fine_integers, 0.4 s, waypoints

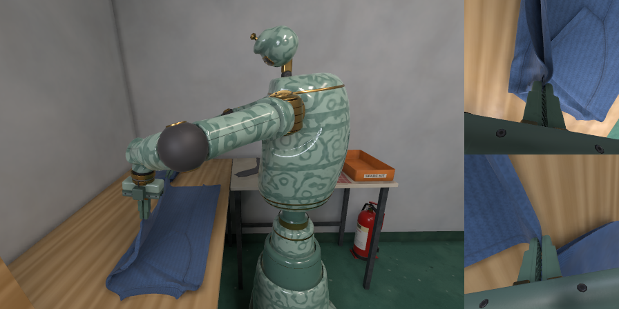R 676 -135 880, 50 11 -86, 84 19 51, 4. L 467 345 969, 14 3 -99, -97 -22 -14, 3. Base. Camera 26 861 1357, 25 -92 -31, -97 -25 -4
67601,-13520,88044,17194,21452,5840,396,46746,34525,96879,-23695,18865,-1307,304,0,0,0

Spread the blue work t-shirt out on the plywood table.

68308,-13375,87928,17199,21444,5845,592,46822,34480,96860,-23695,18867,-1294,531,-557,-105,0
